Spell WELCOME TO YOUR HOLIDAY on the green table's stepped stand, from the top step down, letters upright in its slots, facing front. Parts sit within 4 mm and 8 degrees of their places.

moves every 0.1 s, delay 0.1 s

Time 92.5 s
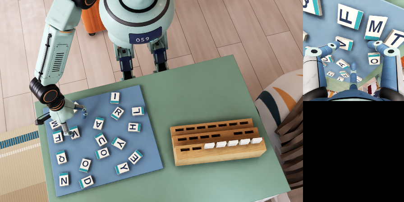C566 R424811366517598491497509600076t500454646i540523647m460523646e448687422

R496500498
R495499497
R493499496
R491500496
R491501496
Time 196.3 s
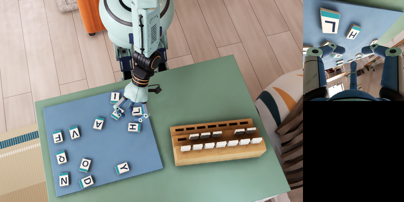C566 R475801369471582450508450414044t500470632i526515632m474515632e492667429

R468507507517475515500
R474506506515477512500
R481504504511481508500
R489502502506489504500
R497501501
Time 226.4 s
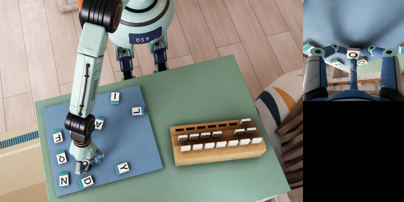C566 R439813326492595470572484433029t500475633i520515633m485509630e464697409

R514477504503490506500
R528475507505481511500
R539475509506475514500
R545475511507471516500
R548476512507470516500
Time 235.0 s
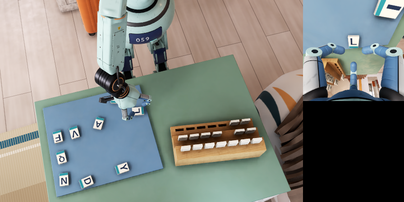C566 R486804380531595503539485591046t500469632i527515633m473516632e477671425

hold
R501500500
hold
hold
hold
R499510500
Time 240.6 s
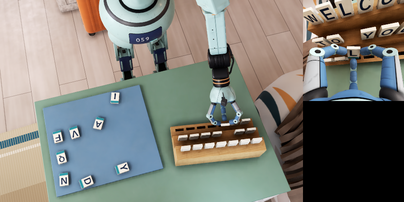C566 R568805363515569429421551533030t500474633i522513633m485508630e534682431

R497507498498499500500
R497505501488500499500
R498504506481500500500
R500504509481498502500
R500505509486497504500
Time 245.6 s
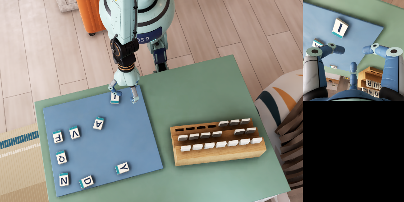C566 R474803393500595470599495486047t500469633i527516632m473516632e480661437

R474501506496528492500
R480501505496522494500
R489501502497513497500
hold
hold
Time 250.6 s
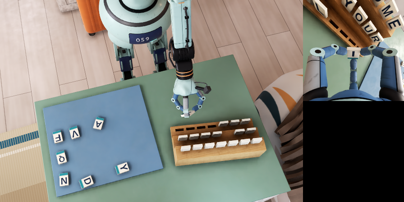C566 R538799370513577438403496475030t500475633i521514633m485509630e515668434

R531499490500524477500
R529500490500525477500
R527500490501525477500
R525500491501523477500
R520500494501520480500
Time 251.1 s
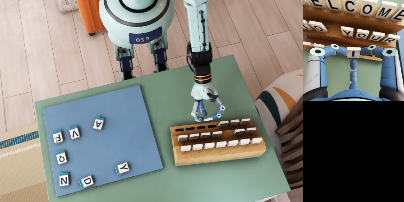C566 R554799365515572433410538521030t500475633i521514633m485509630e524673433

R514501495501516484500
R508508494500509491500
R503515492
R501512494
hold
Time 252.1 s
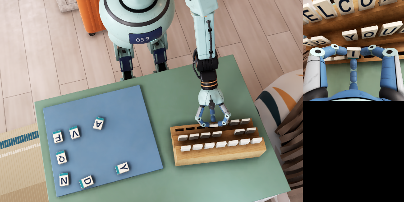C566 R558806362517571432420551532030t500475633i521514633m485509630e528680429

R498506498496498500500
R498505501488499500500
R498504505480500500500
R499504509480499502500
R500504509485498504500
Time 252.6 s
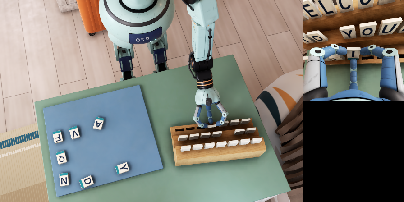C566 R557808363519553417419556518030t500474633i521514633m485509630e534689425

R500503506491498504500
hold
hold
hold
R501501503505499504500
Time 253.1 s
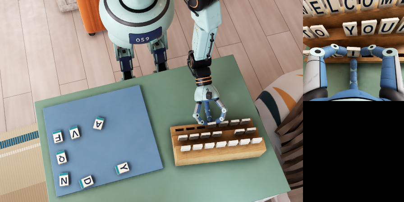C566 R557809364519547414417554512030t500474633i521513633m485509630e537692425

R501502506510498509500
R502501505510498510500
R503502502509500509500t500504498i497495498
R502502500507501506500t500501499i499498499
R501502500505500504500t500499500i501501500m499501500
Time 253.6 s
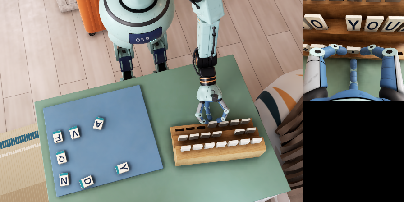C566 R557810366511562423409539518030t500474633i522513633m485509630e535686428

R500501499503500502500t500497500i503502500m497502500
R500500499t500495500i505503500m495503500
Rm492504502
Rt500498500m493504503
Ri501500499m494503502
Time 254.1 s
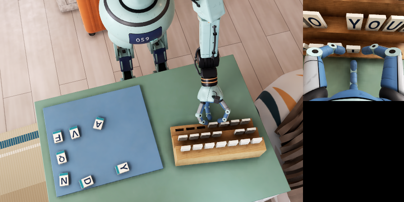C566 R557810366510564424409536519042t500469633i526516633m478513631e535686429

Rt500500499m496502501
hold
R500499501
R500496504t500501500
R499491507
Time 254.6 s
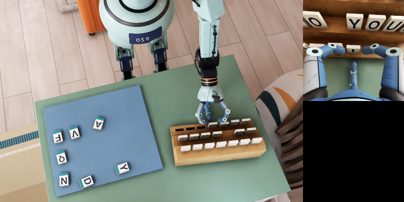C566 R557810367510564424409536519045t500469632i526515632m474515632e535685429

R499482511
R496475511501499501500t500499500i501500500m499501500
R481474498504493507500
R464476483508487513500
R451479474510484516500
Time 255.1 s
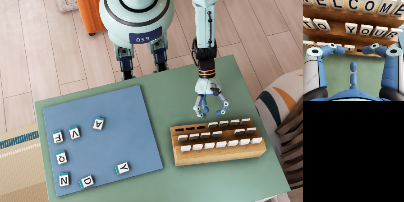C566 R549798367511570429404526511046t500469632i527515632m473516632e524672434

R446482472509483516500
R443486471508483516500
R443489470508484515500
R442493469508483515500
R442496470508483515500
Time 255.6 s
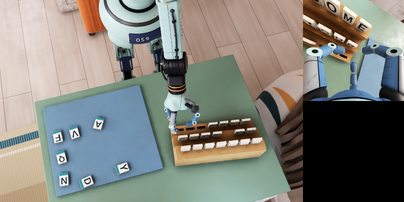C566 R519791351509583445402497480046t500469632i527515632m473516632e502666432

R444499472507483515500
R445501472507483515500
R444504472508483515500
R441505471509481516500
R441507470510479517500
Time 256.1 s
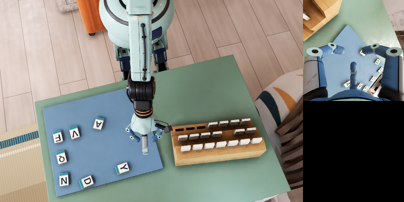C566 R488792335501591460419477446046t500469632i527515632m473516632e488673422

R443508470510479518500
R444510470511477518500
R445512470512476517500
R446515470513475517500
R448518471514474517500
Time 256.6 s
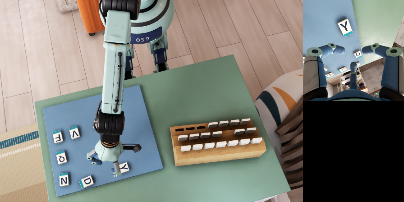C566 R457798319485596478461473412046t500469632i527515632m473516632e477694408

R457517476513477515500
R468515482511481513500
R483510489507488509500
R495504495
hold
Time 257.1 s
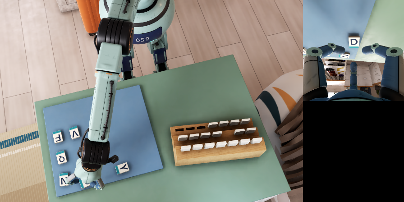C566 R441804311472595488492485401046t500469632i527515632m473516632e473717400

R501500500499500500500
hold
hold
R501510500
R501520500
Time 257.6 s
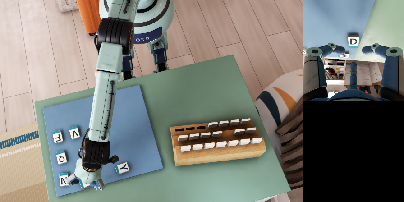C566 R442806311472595487492485402046t500469632i527515632m473516632e473717400

R501523500
R500520500
R500515500
R500509500
R500504500
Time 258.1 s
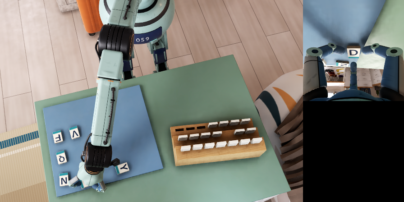C566 R442815311472595487492485402046t500469632i527515632m473516632e473723399

hold
hold
Rt500504500i495497500m505497500
Rt500510500i490495500m510494500
Rt500510500i491495500
Rt500504500i496498500m504497500
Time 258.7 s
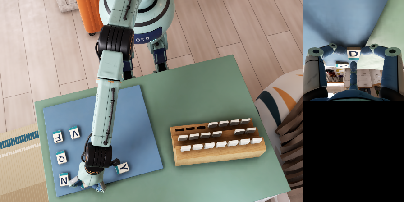C566 R442816311472595487492484402035t500474633i522514633m479513632e473723399

Rt500499499i499497498
Rt500501497i496495496m501499498
Rt500503497i494494495m504498497
Ri495495497
Rt500505498i495495497
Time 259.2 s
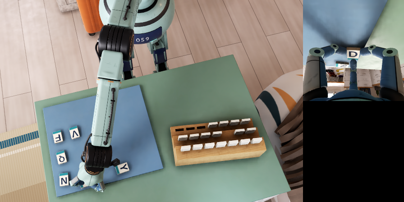C566 R442816311472595487492485402031t500474632i520514632m483509630e473723399

hold
Ri496494498
hold
R500497500
R500493500
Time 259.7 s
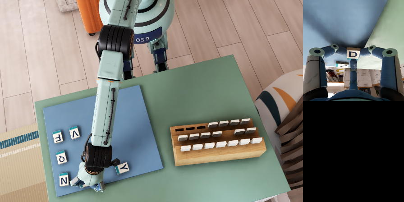C566 R442816311472595487492485402029t500474632i520514633m485509630e473723399

R500486500
R502481501499501499500
R513478506495509496500t500505498i496493497
R525477512490518493500
R536475518486524489500
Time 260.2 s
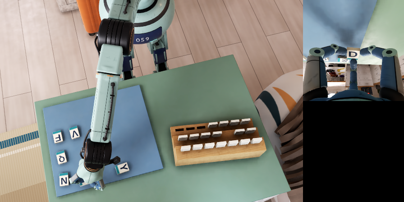C566 R446807313474595484482479404029t500474633i520514633m485509629e475708402

R543475522485526487500
R547476524485526486500
R550479525486525484500
R551481526487524482500i497492497
R552483526487524482500
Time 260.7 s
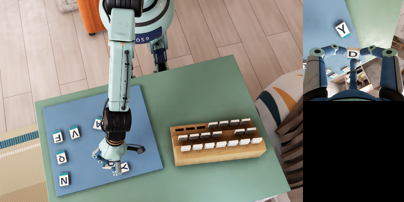C566 R471794325487593467434467432029t500474633i520514633m485509629e485680416

R554486527488523480500
R554489527489522479500
R554492526490521479500
R556494527491521479500
R557498527492521479500
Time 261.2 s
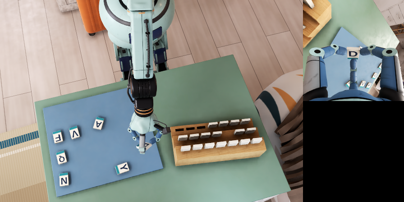C566 R500787339504586449404488473030t500474633i521513633m485509629e494667430

R558501527493521480500
R558505526494520480500
R557509526494520479500
R555516526494520478500
R551520524494520478500
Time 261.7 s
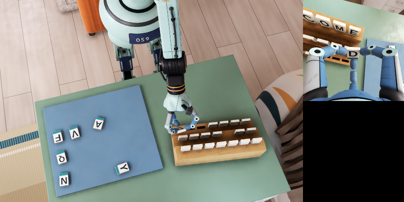C566 R531789354512575435404525512030t500474633i521513633m485509629e510666434

R542523520495518480500
R531524514496514483500
R517522504498507490500
R506519496500502496500
R500512495
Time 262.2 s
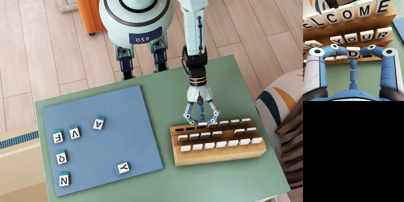C566 R548801361514567427421552532030t500474633i521513633m485509629e523677428

hold
R500500500
hold
R500501500
R500506500502499501500
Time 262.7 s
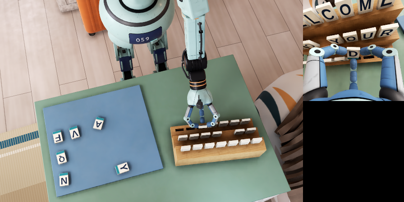C566 R548803360515567428421552532030t500474633i521513633m485509629e523678427

R499511501503498501500
R498510499
R498506498497499500500
R498504501488500500500
R498504506481500500500
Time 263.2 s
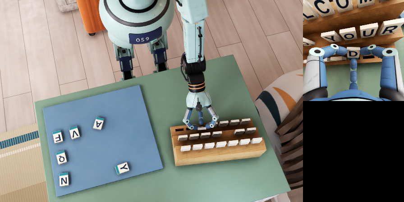C566 R547807360516566427420552530030t500474633i521513633m485509629e525683424

R499504509481498502500
R500504509486497504500
R500503506493498503500
hold
hold
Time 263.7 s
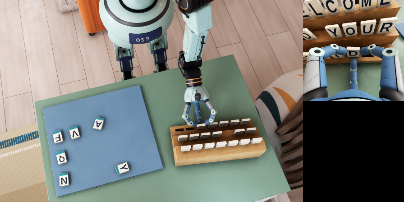C566 R546808363517548414418555514030t500474633i522513633m485509629e531692421

hold
R501501503504500504500
R501502506509499508500
R502501505511500510500
R502501502509500509500t500504498i496495497
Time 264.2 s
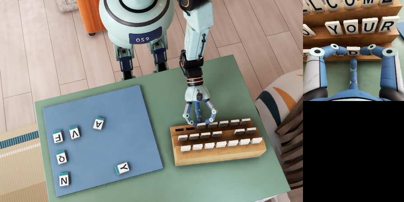C566 R547809365513556418413547518030t500474633i522513633m485509629e531687424

R502502500507500506500t500501499i499498499
R501502499505501503500t500499500i501501500m499501500
R501501500503500502500t500497500i503502500m497502500
Rt500494500i505503500m495503500
Rt500496500i504502500m492505502
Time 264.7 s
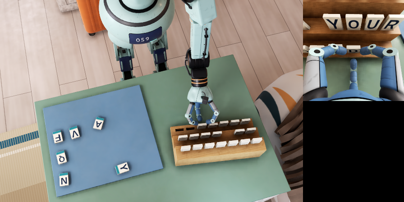C566 R547810365508564424410537522033t500472633i523514633m484510629e530684426

Rt500498500m492504502
Ri500500499m494503502
Rm496502502
Rt500501500
R499496503
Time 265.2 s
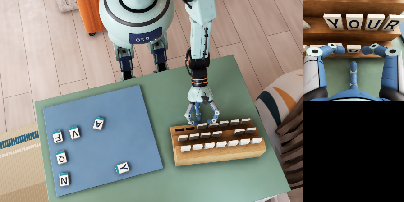C566 R547810365508564424410537522044t500469633i526515633m475514632e530684426

R499490508
R499482511
R495477512502501499500t500499500i501501500m498501500
R479483506510503497500
R461492500518504496500m499501500
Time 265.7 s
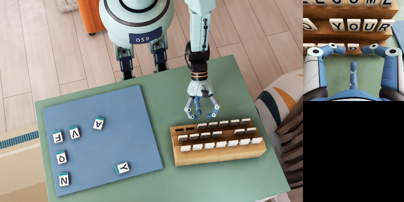C566 R545802370508566425410537524044t500470633i526515633m474515633e524674432

R447497497522505496500t500499500
R441498497522507496500
R440499497521508497500
R440500497520507498500
R440500496519507498500
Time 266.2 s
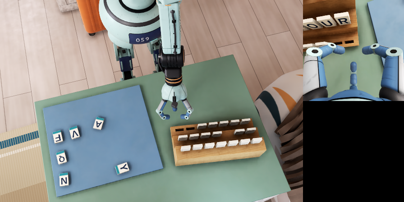C566 R516801369506589455417529548046t500469633i527516633m473516633e500666432

R439501497518507497500
R437503498518507496500
R438504498518506497500
R439503497518505498500
R439503497519504498500
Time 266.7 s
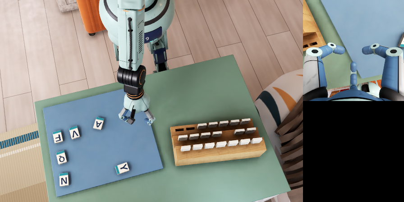C566 R482802368508599487425515565046t500469633i527516633m473516633e481670425

R440504497520503499500
R442505496521502501500
R450505496520500502500
R461505497518499502500
R479503499511499502500
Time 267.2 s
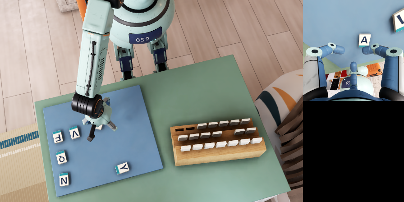C566 R452804367509597524428490568046t500469633i527516633m473516633e466688414

hold
hold
hold
hold
hold
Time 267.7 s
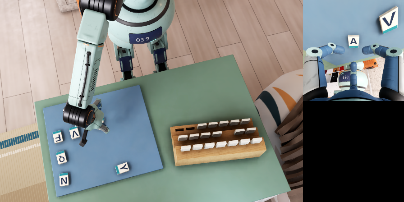C566 R449804367507595530427485567046t500469633i527516633m473516633e466690412

R500511500
R500521500
R500523499
R500520499
R500514500
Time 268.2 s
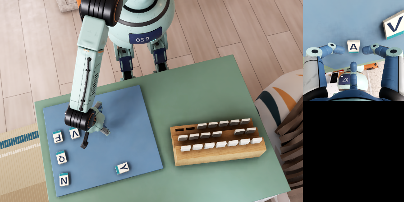C566 R449812367507595530427484567046t500469633i527516633m473516633e465696409

R500509500
R500504499
hold
hold
Rt500505500i495497500m505497500
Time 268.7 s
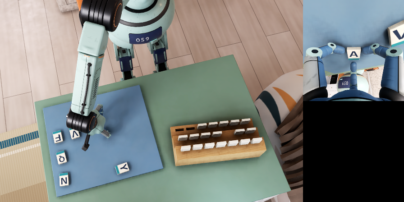C566 R449816366507595530427485567046t500469633i527516633m473516633e464697409

Rt500511500i491494500m510494500
hold
Rt500505500i496497500m504497500
R500501501t500500498i498497498m500500499
Rt500502497i495495496m502499498
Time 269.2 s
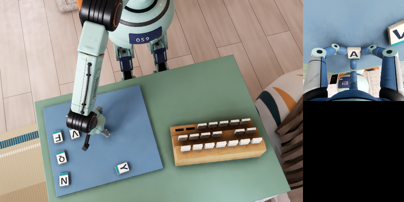C566 R449816366507595530427485567032t500475634i522514634m481511633e464697409

Rt500503497i494494495m504498497
hold
Rt500505498i495494497
hold
hold
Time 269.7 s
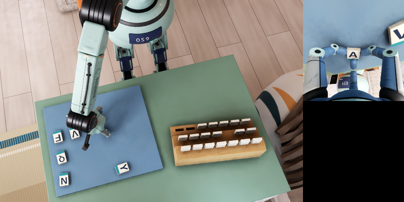C566 R449816367507595530427485567029t500474633i520514633m485509630e464697409

R500497500
R500492500
R500486500
R503481500499500500500
R520481499491500502500i496492497
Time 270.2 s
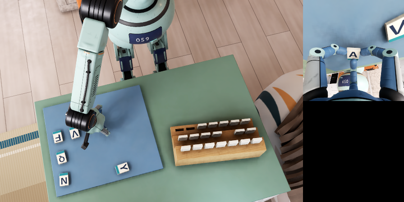C566 R449810367507595529427485567029t500474633i520514633m485509630e465693411

R540484498482500503500
R555485499478499503500
R561487499477498503500
R562489498478498502500
R562491497479497501500
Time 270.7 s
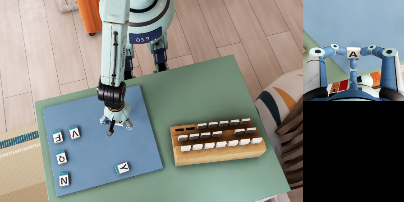C566 R478803365502600491426508567029t500474633i521513633m485509630e483672424

R562492497479495500500
R564493497479495499500
R563495497479495498500
R563496496479495497500
R565497496478495497500
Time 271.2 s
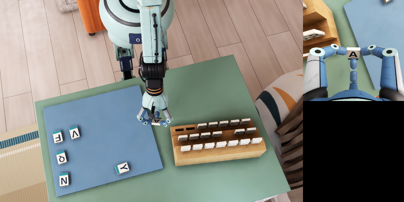C566 R511799363506588453421533552029t500474633i521513633m485509630e500666431

R565499496478495496500
R555501497479496496500
R542503497482497496500
R524510495489499497500
R508516492
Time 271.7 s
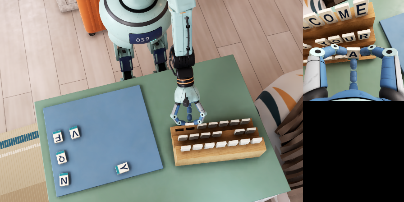C566 R537800361514568428421552534029t500474633i521513633m485509630e516674428

R501512494
hold
R500500500499499500500
hold
R500501500
